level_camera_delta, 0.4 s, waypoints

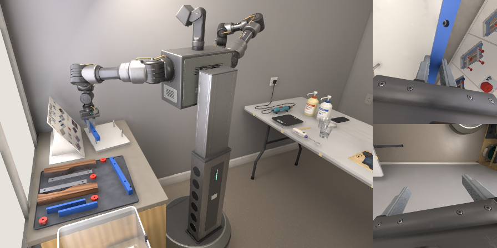R 268 462 1877, 0 100 0, -78 0 -62, 110. L -590 762 1414, 0 100 0, -84 0 -55, 21. Base. Camera 869, 2 45 89, 100 -4 0

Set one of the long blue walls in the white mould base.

R500500500 L500510500500500500479 B500500500
